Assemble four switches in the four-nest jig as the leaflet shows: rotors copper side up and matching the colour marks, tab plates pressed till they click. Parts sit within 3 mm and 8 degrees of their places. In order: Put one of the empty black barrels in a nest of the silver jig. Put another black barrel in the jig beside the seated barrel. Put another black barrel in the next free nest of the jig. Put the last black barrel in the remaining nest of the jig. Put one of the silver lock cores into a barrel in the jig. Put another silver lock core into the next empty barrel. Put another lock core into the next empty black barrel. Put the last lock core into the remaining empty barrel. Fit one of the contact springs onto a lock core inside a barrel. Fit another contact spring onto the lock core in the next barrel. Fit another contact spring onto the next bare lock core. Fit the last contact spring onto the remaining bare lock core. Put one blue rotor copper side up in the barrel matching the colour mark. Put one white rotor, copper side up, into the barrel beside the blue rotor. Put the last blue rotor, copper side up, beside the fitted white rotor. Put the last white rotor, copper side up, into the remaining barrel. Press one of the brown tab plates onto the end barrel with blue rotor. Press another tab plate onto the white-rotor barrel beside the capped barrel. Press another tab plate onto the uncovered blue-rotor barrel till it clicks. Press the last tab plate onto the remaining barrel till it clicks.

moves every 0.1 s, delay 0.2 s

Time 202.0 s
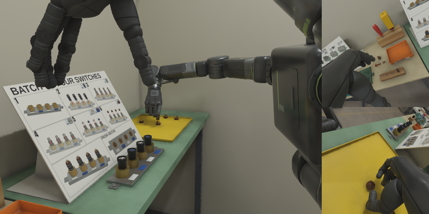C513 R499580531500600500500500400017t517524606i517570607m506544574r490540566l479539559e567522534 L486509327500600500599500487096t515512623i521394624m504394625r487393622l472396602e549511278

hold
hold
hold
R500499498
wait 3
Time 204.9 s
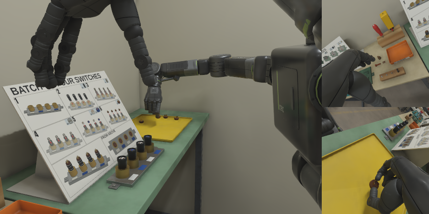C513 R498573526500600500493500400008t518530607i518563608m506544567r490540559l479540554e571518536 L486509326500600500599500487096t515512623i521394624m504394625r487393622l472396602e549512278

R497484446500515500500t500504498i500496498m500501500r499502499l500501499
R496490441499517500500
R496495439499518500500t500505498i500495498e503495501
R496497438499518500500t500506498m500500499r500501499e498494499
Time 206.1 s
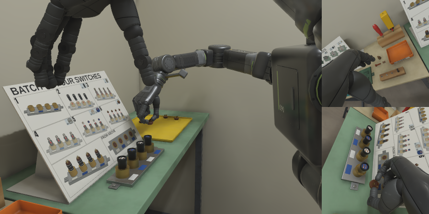C513 R492565460501600500436501423009t517531607i518563608m506545563r490543556l478542551e562508530 L486509326500600500599500487096t515512623i521394624m504394625r487393622l472396602e549512278

R501508487499502500500t501504498i501496498
R501504495m500500501r500499501
Rt500504498l501499501
Rr500499501
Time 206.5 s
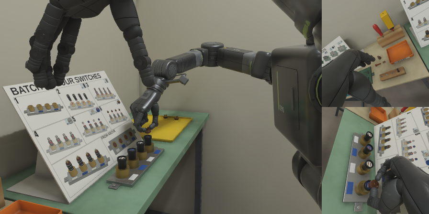C513 R492568450500600500432500427009t518530607i518563608m506545563r490543556l478542551e557508527 L486509326500600500599500487096t515512623i521394624m504394625r487393622l472396602e549512278

hold
hold
hold
R501499501
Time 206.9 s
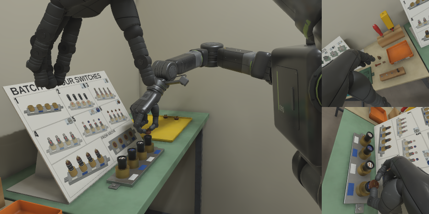C513 R491569450500600500432500427009t517530607i518563608m506545564r490542557l479541552e557508527 L486509326500600500599500487096t515512623i521394624m504394625r487393622l472396602e549512278

R501499502
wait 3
R501500501
R502501501
R502502501
R501503500
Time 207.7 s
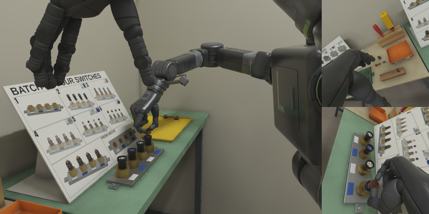C513 R491569451500600500432500427009t517530607i518563608m506545564r490542557l479541552e558508528 L486509326500600500599500487096t515512623i521394624m504394625r487393622l472396602e549512278

R501504500
R501505500
R501505501
R501504501
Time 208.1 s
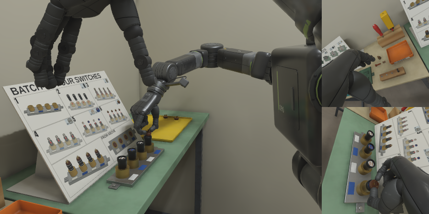C513 R492570451500600500432500427009t517530607i518563608m506545564r490542557l479541552e557509528 L486509326500600500599500487096t515512623i521394624m504394625r487393622l472396602e549512278

R502505501m500500501r500500501
R502507501t501505498i501495499r500501500
R501509501t501506498i501494498m500500499
R501510501t501507498i501493498r499501499l500501499
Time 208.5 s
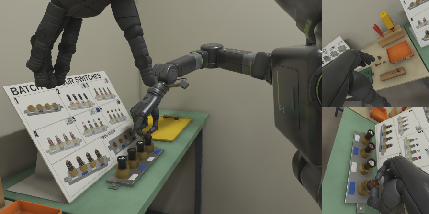C513 R492571451500600499432499427009t517530606i518563607m506545565r490542558l479541552e557510528 L486509326500600500599500487096t515512623i521394624m504394625r487393622l472396602e549512278

R502511501t501508498r499500499
Ri501492498m500500499
R502509502t501508498r500500499
R502507502
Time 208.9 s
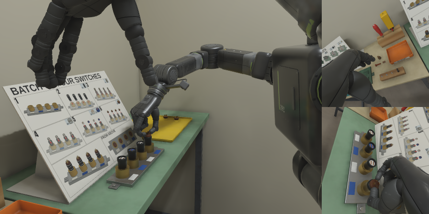C513 R491572450499600499432499427009t517530606i518564607m506545563r490543557l478542551e557510528 L486509326500600500599500487096t515512623i521394624m504394625r487393622l472396602e549512278

R502505501
R502503501
R502501501
R501500501
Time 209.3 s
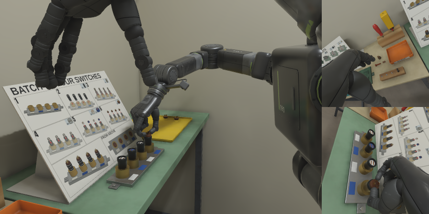C513 R491572451499600499432499427009t517530606i518563607m506545563r490543556l478542551e557510528 L486509326500600500599500487096t515512623i521394624m504394625r487393622l472396602e549512278

R501499501
hold
hold
Rt501509496i501492497
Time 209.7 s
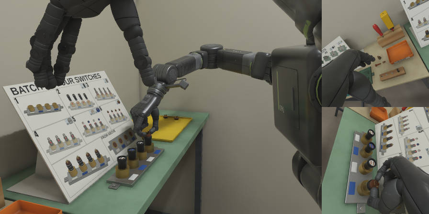C513 R491571451500600500432500427009t517530607i518563607m506545563r490543556l478542551e557510528 L486509326500600500599500487096t515512623i521394624m504394625r487393622l472396602e549512278

Rt500505498i500496498
Rt500500499i500499500
Rt500499500i500501500
Rt500498500i500502500
Rt500497500i500503500
Rt500497500i500503500
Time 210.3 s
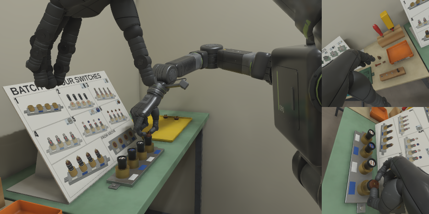C513 R492571451500600500432500427010t517530607i518563607m506545563r490543556l478542551e557510528 L486509326500600500599500487096t515512623i521394624m504394625r487393622l472396602e549512278

Rt500496500i500505500m500499504r500499502l500498502
Ri499504500m500499506r500498506l501498503
Rm500500506r500500505l501498506
Rm500500506r500499503
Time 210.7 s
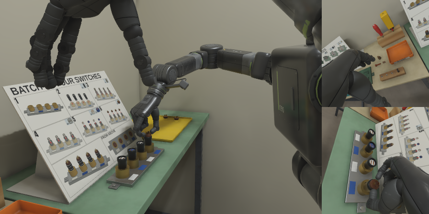C513 R492572451500600500432500427016t517525607i518568607m506544565r490542558l478541552e557510528 L486509326500600500599500487096t515512623i521394624m504394625r487393622l472396602e549512278

R501495501m500500505r500500502l500500503
R501487501r500500502l500500502e502491500
R501480506m500500502r500500502l500500502
R499478514r500500502
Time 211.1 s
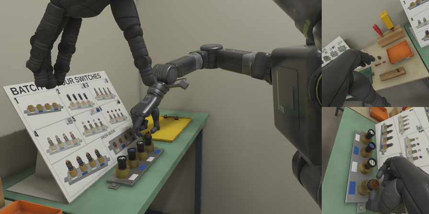C513 R492571451500600500432500427018t517524607i517570607m506544573r490541563l479539558e558509528 L486509326500600500599500487096t515512623i521394624m504394625r487393622l472396602e549512278

R497480528
R494484542r500499501
R493489554500501500500r500499501
R492494560
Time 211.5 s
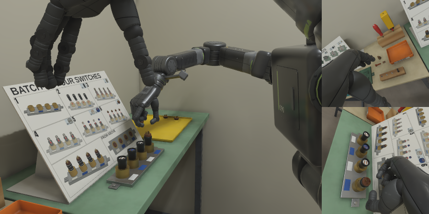C513 R491563458500600500432500427018t517524607i517570607m506544574r490541565l478539559e563508531 L486509326500600500599500487096t515512623i521394624m504394625r487393622l472396602e549512278

R493497561r500500501e521506511
R492498561
R492498560
R492499560501501500500
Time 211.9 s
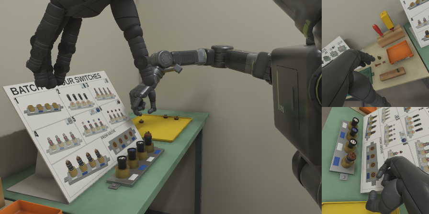C513 R488561481500600500431500427018t517524607i517570607m506544574r490540566l478539559e572511536 L486509326500600500599500487096t515512623i521394624m504394625r487393622l472396602e549512278

R492499560
R492500560e502503501
R492502560500501500500e497501499 Le502498499
R492505560e491503497
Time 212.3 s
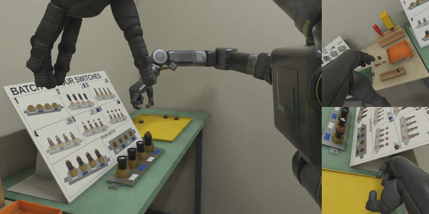C513 R484560505500600500431500428018t517524607i517570607m506544574r490540566l478539559e575513537 L486509326500600500599500487096t515512623i521394624m504394625r487393622l472396602e549512278

R492510556e487505495
R493519551
R494527542501501500500
R496533531
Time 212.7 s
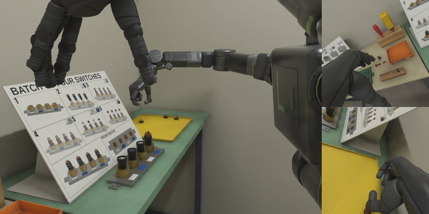C513 R481564528500600499430500428018t517524607i517570607m506544574r490540566l478539559e570515535 L486509327500600500599500487096t515512623i521394624m504394625r487393622l472396602e549511278

R498534520
R500529510
R500518503
R501508500
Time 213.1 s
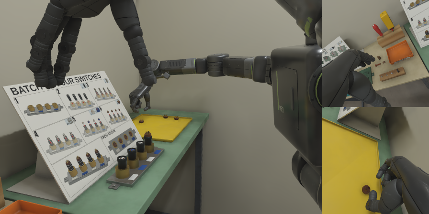C513 R480577540500600500430500429018t517524607i517570607m506544574r490540566l478539559e565521533 L486509327500600500599500487096t515512623i521394624m504394625r487393622l472396602e549511278

hold
hold
hold
hold
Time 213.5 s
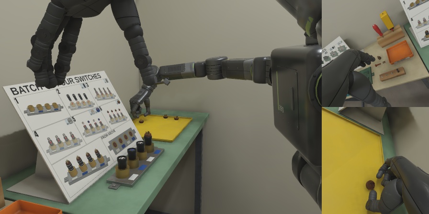C513 R480580540500600500429500429018t517524607i517570607m506544574r490540566l478539559e565523533 L486509326500600500599500487096t515512623i521394624m504394625r487393622l472396602e549511278

hold
R500498499
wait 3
R500504498
R500509497
R500512498
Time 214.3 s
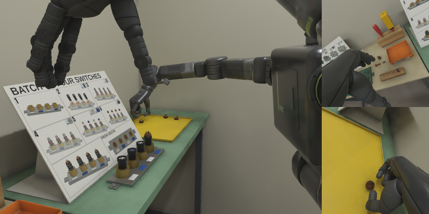C513 R479581540500600500429500429018t517524607i517570607m506544574r490540566l478539559e565523533 L486509326500600500599500487096t515512623i521394624m504394625r487393622l472396602e549511278

R500510499
R500506500
hold
hold
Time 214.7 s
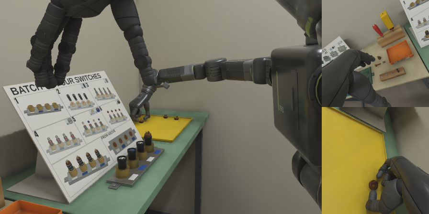C513 R479585540500600500429500429018t517524607i517570607m506544574r490540566l478539559e564525533 L486509327500600500599500487096t515512623i521394624m504394625r487393622l472396602e549511278

R501499499
hold
Rt500506500i500495501
Rt500511500i501489501
Rt500511500i501489500
Ri501494499
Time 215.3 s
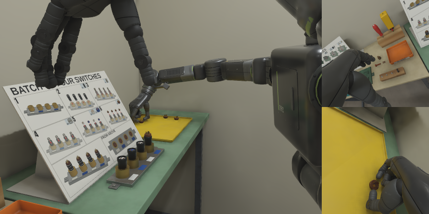C513 R479585539500600500429500429010t517529607i517565609m506544574r490540566l478539559e564525533 L486509326500600500599500487096t515512623i521394624m504394625r487393622l472396602e549511278

Rt500497498i501497497r500500499
Rt501500496i502494495m500500497r500500497l500500498
Rt501504496i501492496l501500497
Ri501495498m500500497r500500497
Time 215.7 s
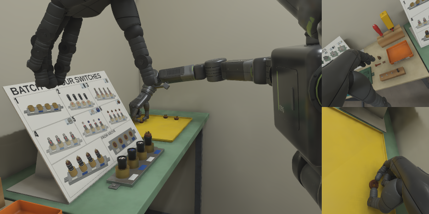C513 R479585539500600500429500429009t517528606i518562607m506544573r490540565l478539559e564525533 L486509326500600500599500487096t515512623i521394624m504394625r487393622l472396602e549511278

R501495499t500507497i501492497m500500497r500500497l501501498
R501490500m500500497r500500497l501501498e501493500
R501481499500501500500m500500497r500500497l500500498e503490502
R502471497500502501500m500500497r500500497l500500498e507487505
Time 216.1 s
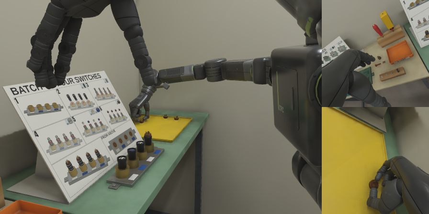C513 R479584539500600500430500429008t518530607i518562608m506544569r490540561l479540555e564524533 L486509327500600500599500487096t515512623i521394624m504394625r487393622l472396602e550511278

R503463491500504500500e514483506
R505456483500505500500m500500497r500501498l500501498
R507458472500506500500
R509466463500506500500
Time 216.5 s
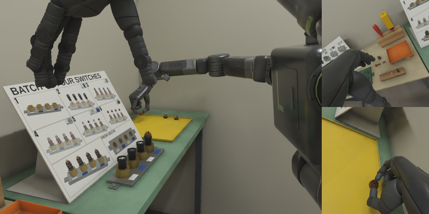C513 R480571536500600500426500432008t518530607i518562608m506544565r490540558l479540553e569517535 L486509327500600500599500487096t515512623i521394624m504394625r487393622l472396602e550511278

R510476454500507500500m500501498r500501498l500501499
R512486448499508500500
R512493445499508500500e513492504
R512497444499508500500r499502499
